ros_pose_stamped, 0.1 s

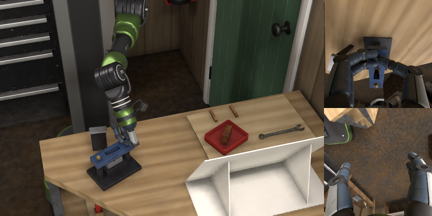R 660 -198 185, 0 0 -100, 100 0 0, 126, tips 0 -75 146, 12 74 147, -12 74 147. L 543 243 100, -1 -1 -100, 76 65 -1, 0, tips 0 8 127, 12 -9 131, -12 -8 130. Base. Camera 1667 447 1285, -74 -6 -67, -8 100 0
right_pose: {position: {x: 0.6598, y: -0.1980, z: 0.1849}, orientation: {x: -0.707, y: -0.707, z: 0.001, w: 0.001}}
right_gripper: {position: 0.1261}
right_thumb: {thumb_x: 0.0000, thumb_y: -0.0749, thumb_z: 0.1456}
right_index: {index_x: 0.0115, index_y: 0.0736, index_z: 0.1467}
right_middle: {middle_x: -0.0115, middle_y: 0.0736, middle_z: 0.1467}
left_pose: {position: {x: 0.5433, y: 0.2432, z: 0.1001}, orientation: {x: -0.421, y: -0.907, z: 0.005, w: 0.002}}
left_gripper: {position: 0.0000}
left_thumb: {thumb_x: 0.0000, thumb_y: 0.0081, thumb_z: 0.1275}
left_index: {index_x: 0.0115, index_y: -0.0090, index_z: 0.1308}
left_middle: {middle_x: -0.0115, middle_y: -0.0076, middle_z: 0.1297}
base: {forward: 0.0000, left: 0.0000, turn_left: 0.000}

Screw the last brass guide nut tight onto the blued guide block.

right_pose: {position: {x: 0.6603, y: -0.1979, z: 0.1846}, orientation: {x: -0.707, y: -0.707, z: 0.001, w: 0.001}}
left_pose: {position: {x: 0.5436, y: 0.2425, z: 0.0988}, orientation: {x: -0.613, y: -0.790, z: 0.000, w: -0.001}}
left_thumb: {thumb_x: 0.0000, thumb_y: 0.0046, thumb_z: 0.1255}
left_index: {index_x: 0.0115, index_y: -0.0050, index_z: 0.1288}
left_middle: {middle_x: -0.0115, middle_y: -0.0046, middle_z: 0.1282}
base: {forward: 0.0001, left: -0.0002, turn_left: 0.000}
